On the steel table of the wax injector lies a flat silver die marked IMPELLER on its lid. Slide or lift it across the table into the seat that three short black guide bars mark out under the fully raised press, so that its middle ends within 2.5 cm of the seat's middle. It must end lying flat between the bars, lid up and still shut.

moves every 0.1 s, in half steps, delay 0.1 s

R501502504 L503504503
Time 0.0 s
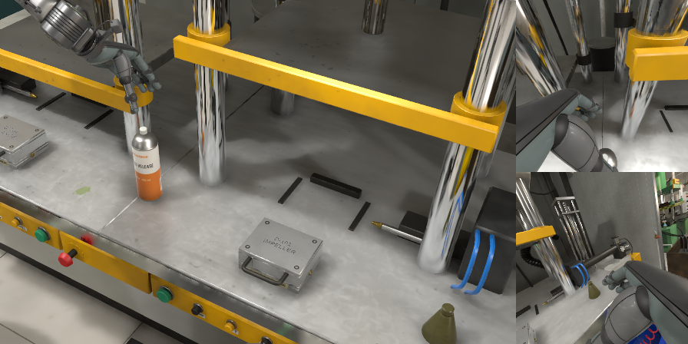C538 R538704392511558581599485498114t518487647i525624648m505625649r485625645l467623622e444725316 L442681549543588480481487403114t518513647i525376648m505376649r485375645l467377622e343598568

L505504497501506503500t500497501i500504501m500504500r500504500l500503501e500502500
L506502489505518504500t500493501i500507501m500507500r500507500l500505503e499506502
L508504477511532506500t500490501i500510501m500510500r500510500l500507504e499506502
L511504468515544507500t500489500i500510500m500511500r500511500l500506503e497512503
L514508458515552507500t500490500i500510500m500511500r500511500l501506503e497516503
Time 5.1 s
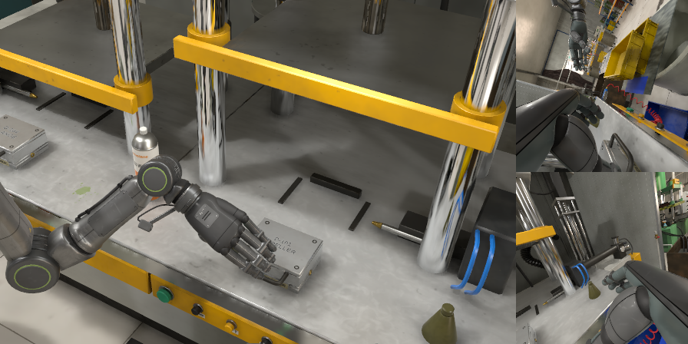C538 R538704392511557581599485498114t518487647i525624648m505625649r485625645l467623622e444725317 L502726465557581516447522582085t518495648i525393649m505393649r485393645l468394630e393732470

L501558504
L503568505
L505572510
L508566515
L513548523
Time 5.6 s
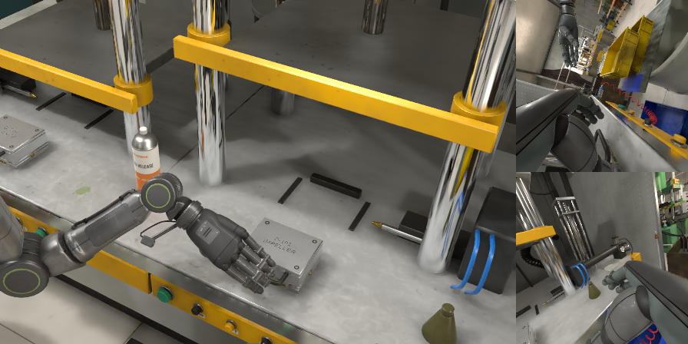C538 R538704392511557581599485498114t518487647i525624648m505625649r485625645l467623622e444725317 L503739466557581515447522582085t518495648i525393649m505393649r485393645l468394630e388734468

L516530533501500498500
L522516541503500497500
L526508547504500495500
L535508560506498494500t498501499m499502500
L541508571506496494500m499503500
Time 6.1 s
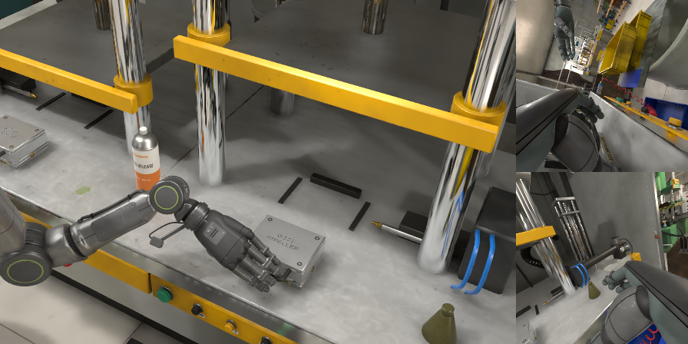C538 R537704392511557581599485498114t518487647i525624648m505625649r485625645l467623622e444725317 L507743473559579516447522582084t520494649i525393649m506391649r485393645l468394630e388733475

L546510583507496492500t497502499
L552510591508496490500m498504501
L554510596510494489500m498505501
L554508596510494489500t497502500
L554508596510494489500t498502500m499505500
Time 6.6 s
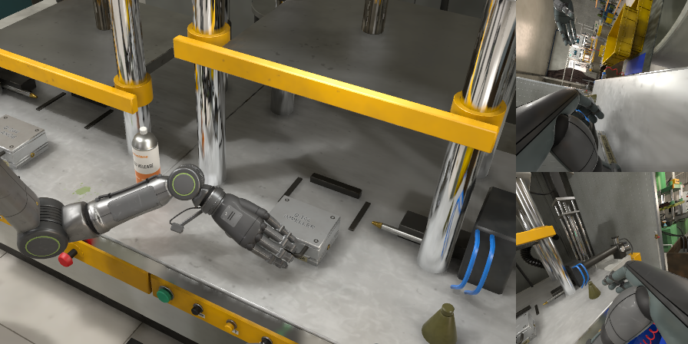C538 R538704392511557581599485498114t518487647i525624648m505625649r485625645l467623622e444725317 L517744492564574523447521582085t518495648i525393649m505391649r485393645l468394630e392730491

L554508596510494491500t498502500m499505500
L552508591510494491500
L548508584510496491500
L540506570507496492500
L533506558506496494500
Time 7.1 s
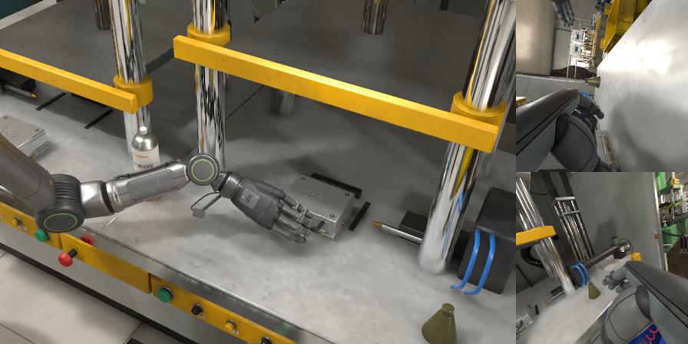C538 R538704392511557581599485498114t518487647i525624648m505625649r485625645l467623622e444725317 L528744511568567529446520582085t517496648i525393649m504394649r485393645l468394630e399724504

L526506542t499500500m500503500
L519504532503498497500
hold
L506504513t500500501
hold
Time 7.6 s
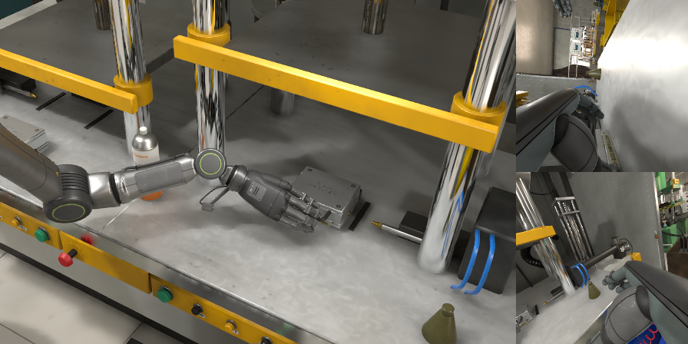C538 R538704392511557581599485498114t518487647i525624648m505625649r485625645l467623622e444725317 L532744519570564532445519581085t517496648i525393649m505394649r485393645l468394630e402721509

Lm499502499
L504506506t499500499
L503504503t499503500i500501501m499502500
L495498490497500501500t499507500i500497501m499497501r500496501l499494498
L486488472496500505500t500513500i500493502m500489501r500488501l500492497
L474472451494502506500t500515498i500484499m500482500r500487500l499486494
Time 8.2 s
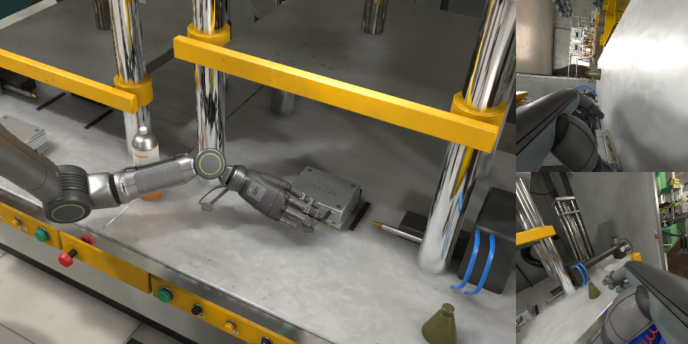C538 R538704392511557581599485498114t518487647i525624648m505625649r485625645l467623622e444725317 L531744518569565532445519581090t517500649i525391650m504393649r485390645l468391629e402721509

L466458438493502508500i500489499r500488499l500491496
L462446432493504508500i500491498r500492499l499491496
L462440430493504508500
L464444433493504508500m500499500
L466452438493502508500
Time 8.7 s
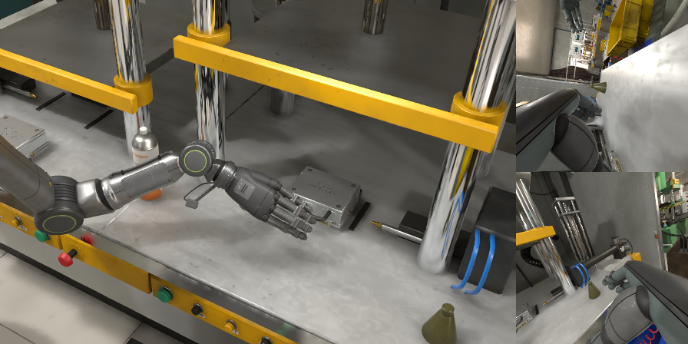C538 R538704392511557581599485498114t518487647i525624648m505625649r485625645l467623622e444725316 L523732503566570527446520582114t517512647i525376648m505376649r485375645l467379623e398725503

L472466446493502508500
L478478459494502506500
L487490477
hold
hold
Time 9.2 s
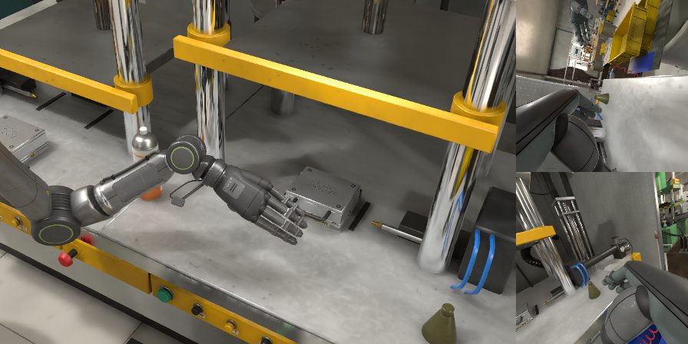C538 R538704392511557581599485498114t518487647i525624648m505625649r485625645l467623622e444725317 L517725492564573524446521581114t517512647i525376648m505376649r485375645l467378623e398727497

hold
hold
hold
hold
hold
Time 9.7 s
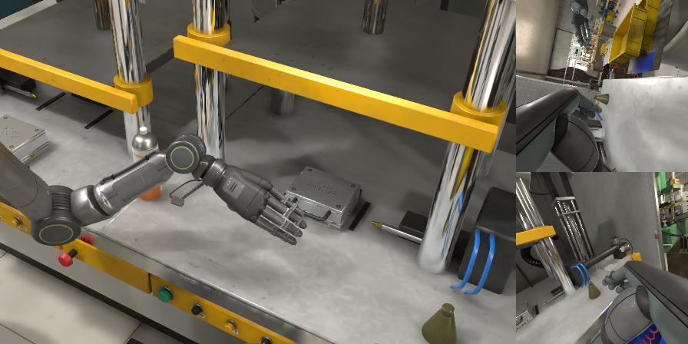C538 R538704392511557581599485498114t518487647i525624648m505625649r485625645l467623622e444725317 L517725492563574523446521581114t517512647i525376648m505376649r485375645l467378623e398727497

hold
hold
hold
hold
hold
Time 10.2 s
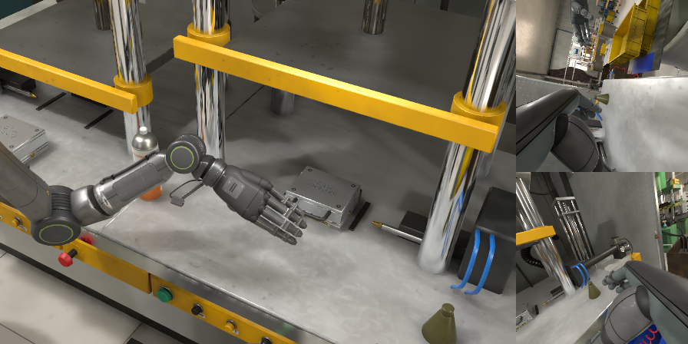C538 R538704392511557581599485498114t518487647i525624648m505625649r485625645l467623622e444725317 L517725492563574523446521581114t517512647i525376648m505376649r485375645l467378623e398727497

done
